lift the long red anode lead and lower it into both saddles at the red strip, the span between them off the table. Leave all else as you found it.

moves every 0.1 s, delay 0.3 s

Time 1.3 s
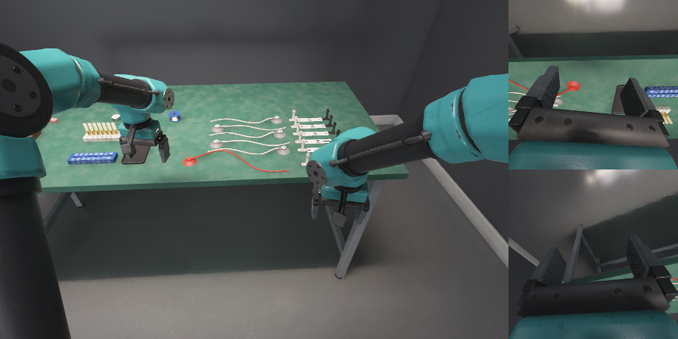C541 R552638358500600500401500515094 L424630407500600500401500515094

hold
R497500505500504500500
R492500512500510501495
R485501521500516502500
R480501528499522502487
R476501535499526503500
R474502539500529503487
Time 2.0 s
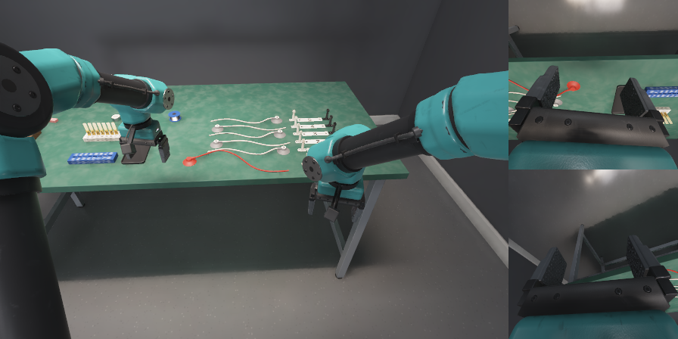C541 R548638363499600500404499529089 L424630407500600500401500515094

R472504541500531503500
R471505542499531503481
R472505542499530503500
R472506541500530503480
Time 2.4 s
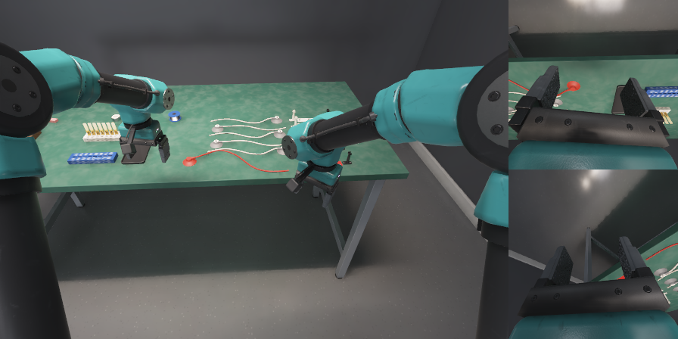C541 R539638377495600500422496562068 L424630407500600500401500515094

R472507541500531503500
R472509542500531503482
R473510542500530503500
R472512543500530503488
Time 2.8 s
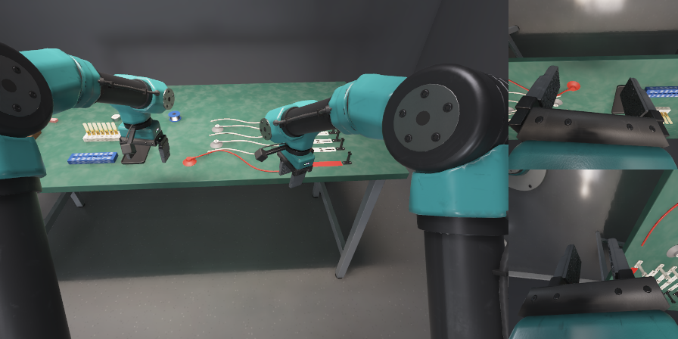C541 R526641396491600502460495591040 L424630407500600500401500515094

R472514542500531503500
R473516541500531503500
R474517539501530503500
R474520539501531503500
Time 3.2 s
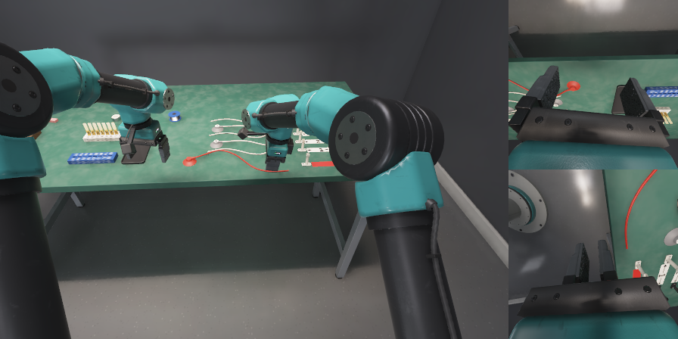C541 R512647417489599506512495599018 L424630407500600500401500515094

R477522536500529503500
R480523531500525503500
R485521524500520502500
R490517516500513501500
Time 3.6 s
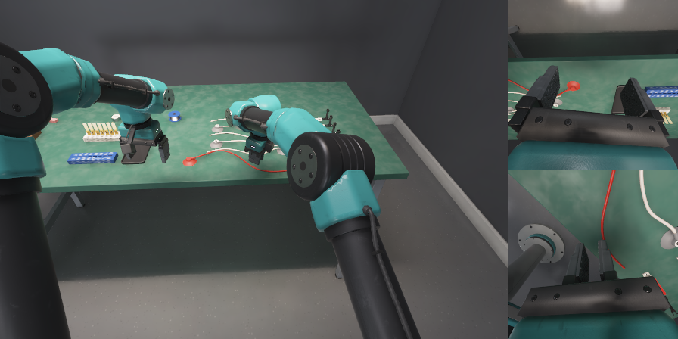C541 R502654432488599511551497586018 L424631407500600500401500515094

R494510510501507500500
R497504504501502500500
hold
hold
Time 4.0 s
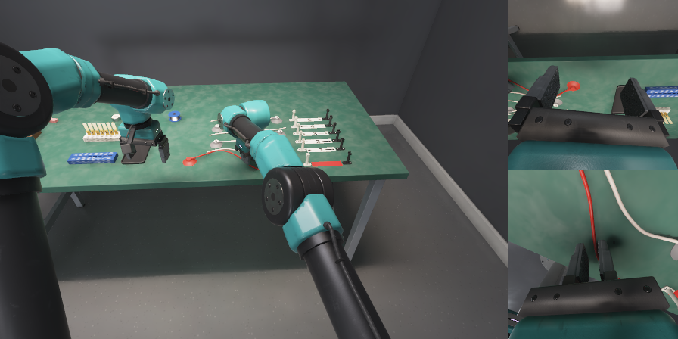C541 R496662441489599513572499570018 L424630407500600500401500515094

hold
R500501501
R500504502
R500505503
R500506502
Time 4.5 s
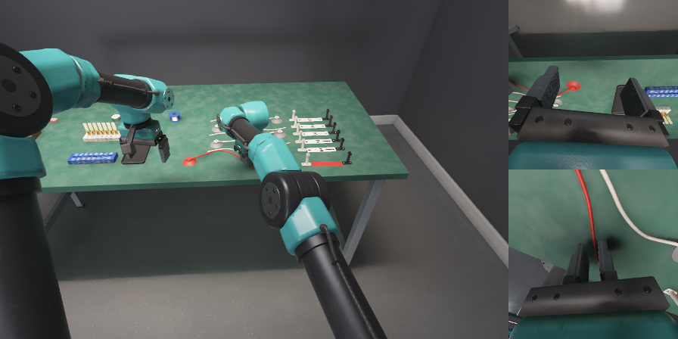C541 R496662441489598514572498569018 L424630407500600500401500515094

R499506502
R500505501
R500506500
R501504501
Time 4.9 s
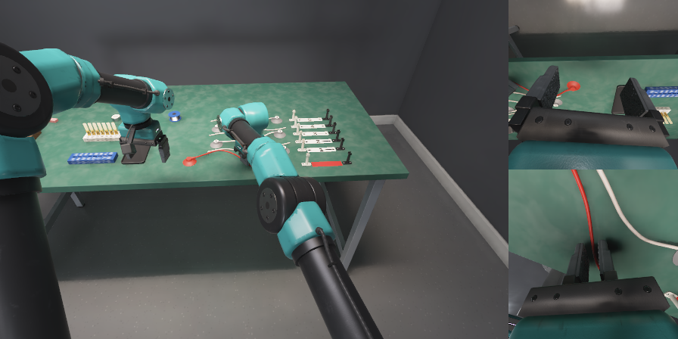C541 R496664442489598514572498569018 L424630407500600500401500515094

R500507500
R500506500
R500500500
hold
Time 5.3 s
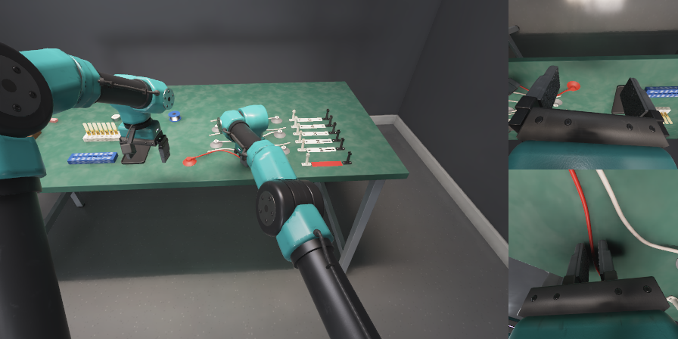C541 R496667443489598514572498569018 L424630407500600500401500515094

hold
hold
hold
hold
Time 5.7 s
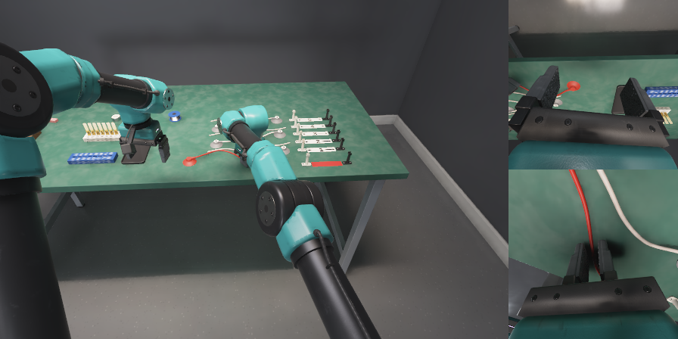C541 R496666443489598514572498569018 L424630407500600500401500515094

R500500500500500500482
hold
hold
hold
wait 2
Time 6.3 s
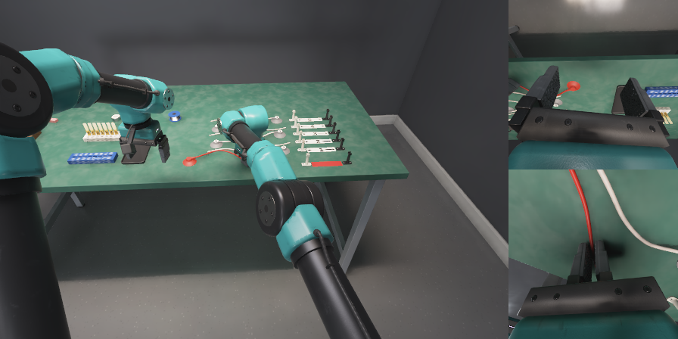C541 R496667443489598514572498569006 L424630407500600500401500515094

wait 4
R501492499
R503483498501500499500
R507473497502500498500
R511466497503499496500
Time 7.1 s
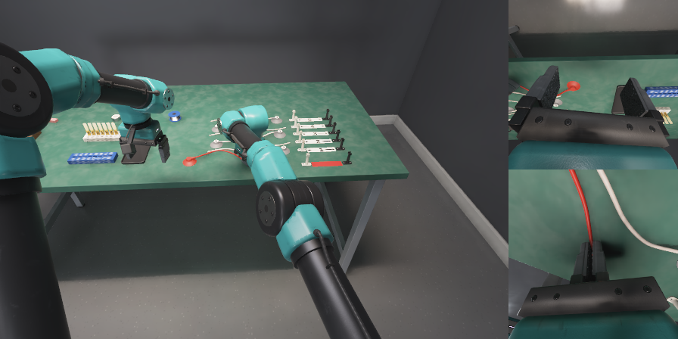C541 R496666442489598514572498569004 L424631407500600500401500515094

R517462497505497494500
R522461496508494491500
R525466496509491490500
R524475497509489491500
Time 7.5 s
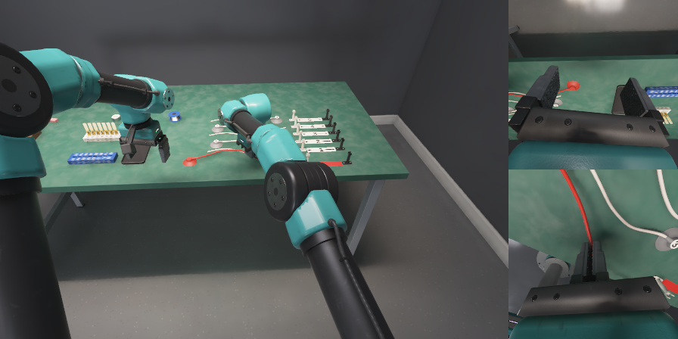C541 R500654441493598517571492570004 L424631407500600500401500515094

R525482498508488492500
R526484498508487493500
R528489499507486494500
R530491499506485494500
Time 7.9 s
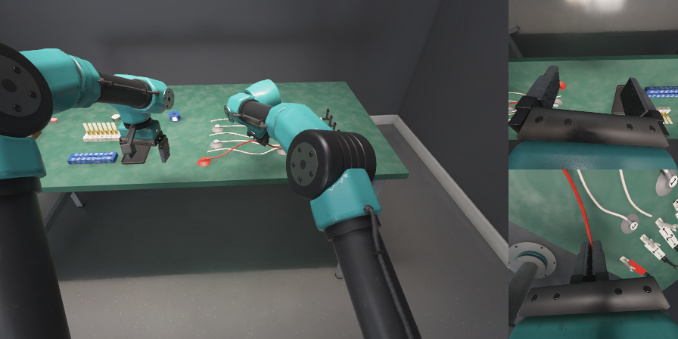C541 R510640440503595530558473577004 L424630407500600500401500515094

R531496499504484496500
R533498499503484497500
R537502500501484498500
R538505500499483498500
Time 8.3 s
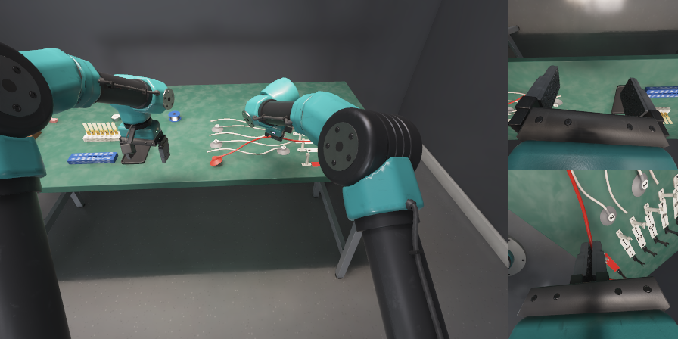C541 R523636439504591540536461585004 L424630407500600500401500515094

R541511500499484498500
R542514500500486499500
R538516501500490499500
R531516501500493499500
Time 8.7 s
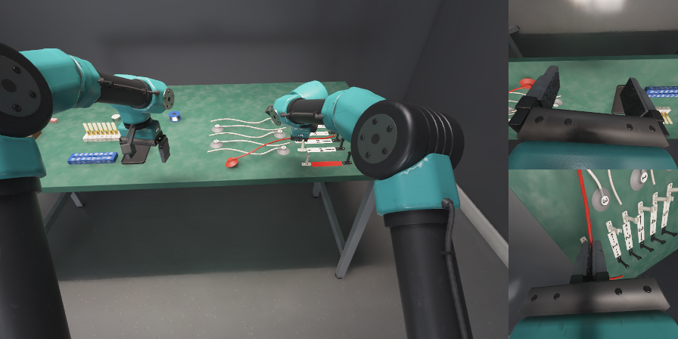C541 R542638439495591541510459591004 L424630407500600500401500515094

R522514501
R516509501500499500500
R509505500
hold
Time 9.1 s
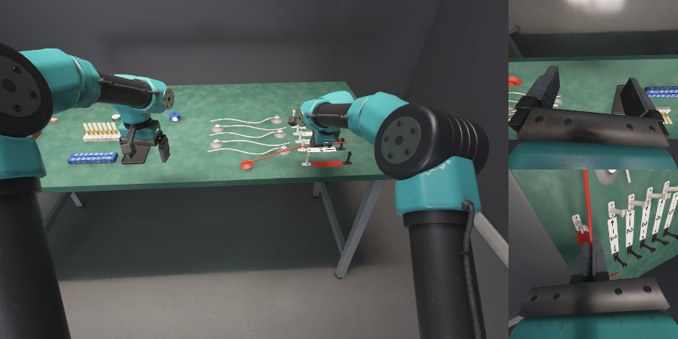C541 R555644439491591541499459591004 L424630407500600500401500515094

hold
hold
R500506499
R500511498
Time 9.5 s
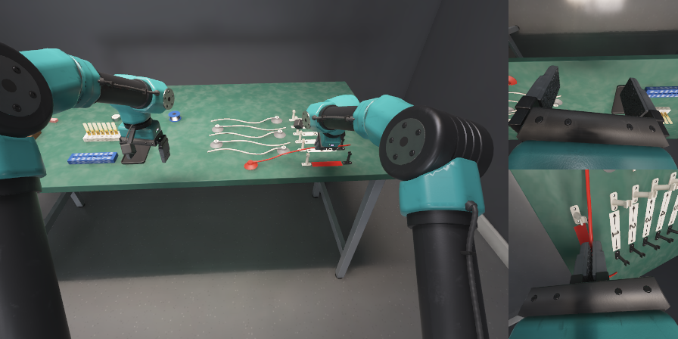C541 R558646439491591540498459591004 L424630407500600500401500515094

R500512498
R500510499
R500510501
R500512502
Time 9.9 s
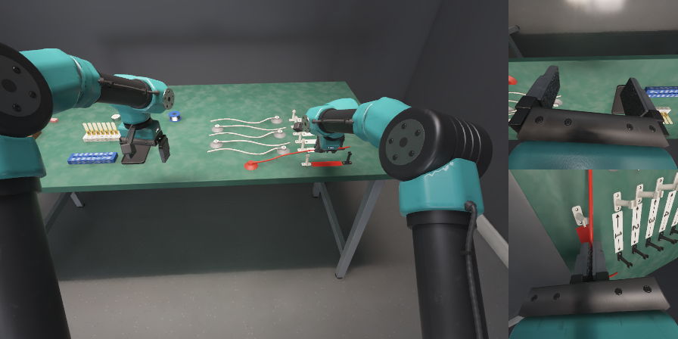C541 R558649439491591540499459591004 L424630407500600500401500515094

R500512502
R500510501
R500506500
hold
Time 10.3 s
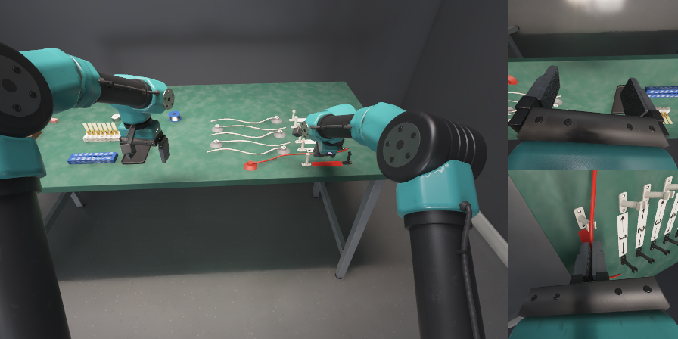C541 R558654439491591540498459591004 L424630407500600500401500515094

hold
hold
hold
hold
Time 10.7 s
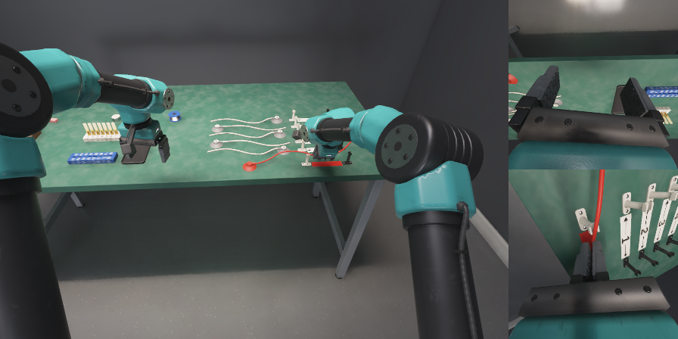C541 R558656439491591541499459591004 L424630407500600500401500515094

hold
hold
hold
hold
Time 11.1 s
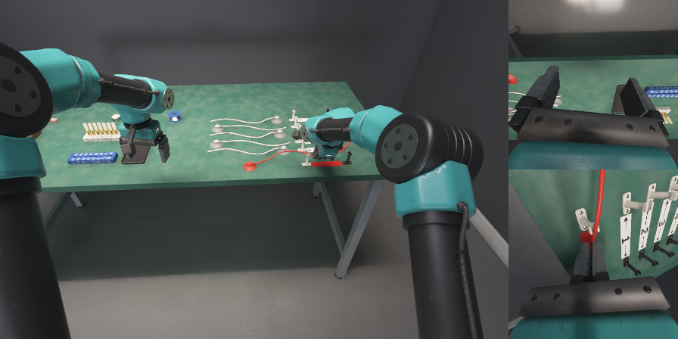C541 R558656439491591541499459591004 L424630407500600500401500515094

hold
hold
hold
hold
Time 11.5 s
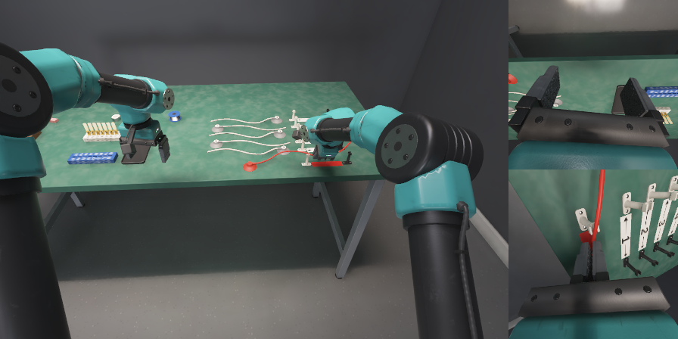C541 R558656439491591541499459591004 L424630407500600500401500515094

hold
hold
hold
hold
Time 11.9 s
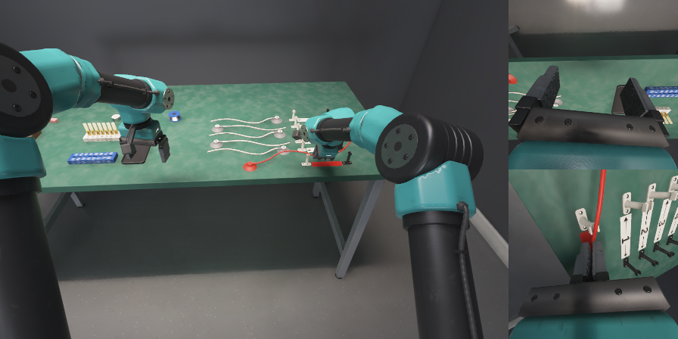C541 R558656439491591541499459591004 L424630407500600500401500515094

hold
R508500501500499499500
R517500501
R526498499499499501500
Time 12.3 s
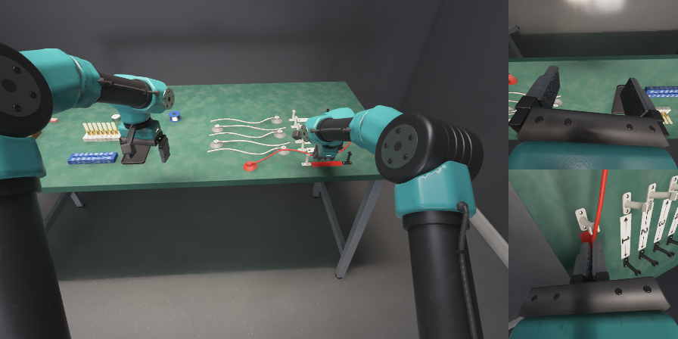C541 R558656439491591541499459591004 L424630407500600500401500515094

R532494496500499503500
R534491493500498504500
R533490492500497505500
R534491497500497504500
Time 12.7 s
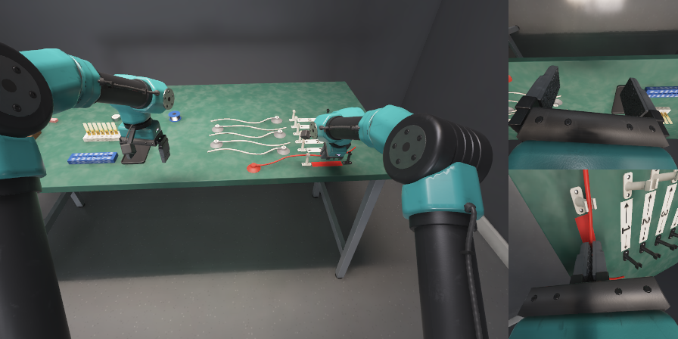C541 R566655439490591540497460591004 L424631407500600500401500515094

R535493503500497503500
R533498509
R533500513499499500500
R527500512499499500500
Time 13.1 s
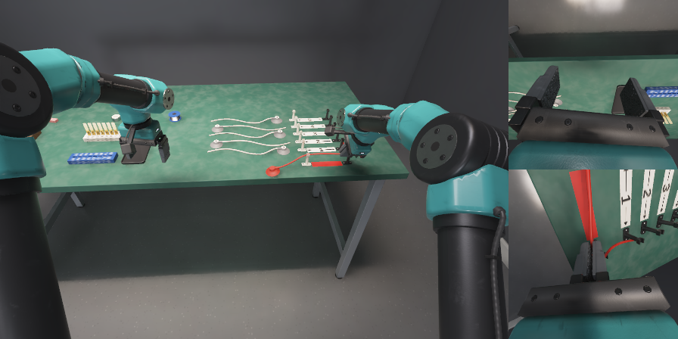C541 R583651437482590540496459591004 L424630407500600500401500515094

R518500509
R510500505501500500500
hold
hold
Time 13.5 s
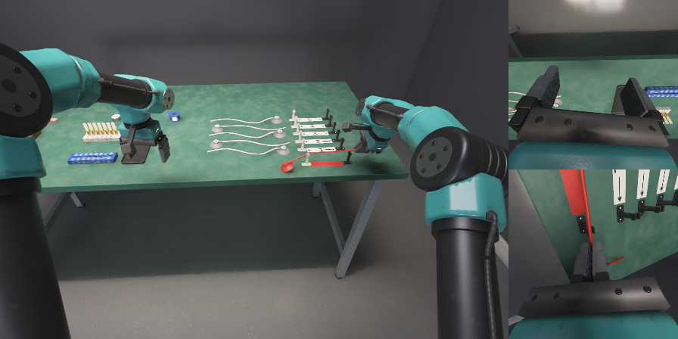C541 R595651442481590538495460591004 L424630407500600500401500515094

hold
hold
R500503499
R500506499
R500509501
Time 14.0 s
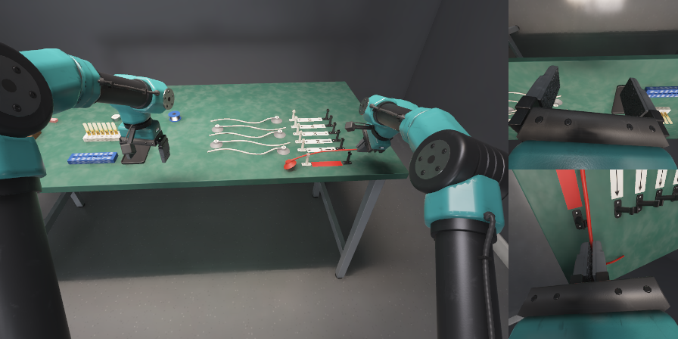C541 R595651443481590539495459591004 L424630407500600500401500515094

R500511503
R500511502
R500510501
hold
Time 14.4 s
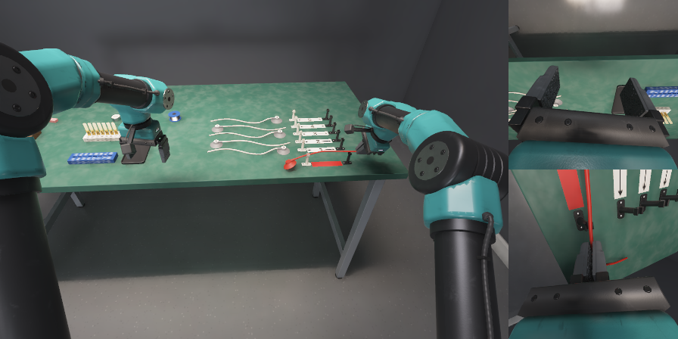C541 R595654443481590539495459591004 L424630407500600500401500515094

R500502500
hold
hold
R500500500500500500517
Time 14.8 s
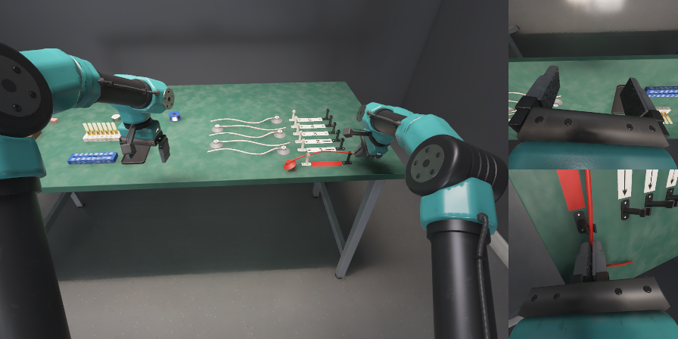C541 R595657443481590539495459591004 L424630407500600500401500515094

hold
hold
hold
R500499499
R500493497
